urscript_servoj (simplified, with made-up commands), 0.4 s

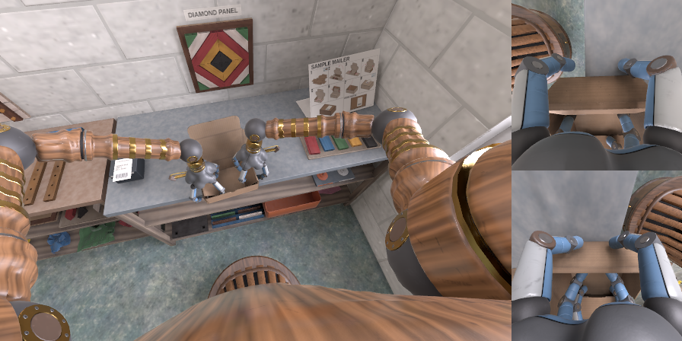R joints 43 67 -111 106 64 -72 -71, 573 -94 861, -1 11 -99, -77 64 8, 72, tips 0 -47 178, 45 -1 178, -5 44 178, -45 5 178. L joints 33 81 -125 107 68 -59 -49, 552 107 841, 0 -1 -100, 66 75 -1, 111, tips 0 64 179, 64 0 179, -2 -67 179, -64 1 179. Torso joints 464. Base. Camera 100 -16 1693, 49 -11 -86, -22 -97 0
right: servoj([0.7496, 1.1615, -1.9386, 1.8414, 1.1131, -1.2550, -1.2306])
right: rq_move(161)
right: set_thumb([0.000, -0.047, 0.178])
right: set_index([0.045, -0.001, 0.178])
right: set_middle([-0.005, 0.044, 0.178])
right: set_ring([-0.045, 0.005, 0.178])
left: servoj([0.5802, 1.4053, -2.1894, 1.8631, 1.1860, -1.0367, -0.8565])
left: rq_move(110)
left: set_thumb([0.000, 0.064, 0.179])
left: set_index([0.064, 0.000, 0.179])
left: set_middle([-0.002, -0.067, 0.179])
left: set_ring([-0.064, 0.001, 0.179])
set_torso([0.464])
set_base([0.000, 0.000, 0.0000])

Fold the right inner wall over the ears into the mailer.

right: servoj([0.8315, 1.1434, -1.9152, 1.8647, 1.1728, -1.1910, -1.3200])
right: rq_move(149)
right: set_thumb([0.000, -0.050, 0.179])
right: set_index([0.051, 0.001, 0.179])
right: set_middle([0.000, 0.051, 0.179])
right: set_ring([-0.053, -0.001, 0.179])
left: servoj([0.5505, 1.3949, -2.2018, 1.8357, 1.1831, -1.0643, -0.8332])
left: rq_move(104)
left: set_thumb([0.000, 0.065, 0.179])
left: set_middle([-0.005, -0.069, 0.181])
left: set_ring([-0.063, 0.004, 0.180])
set_torso([0.463])
set_base([0.000, 0.000, 0.0007])
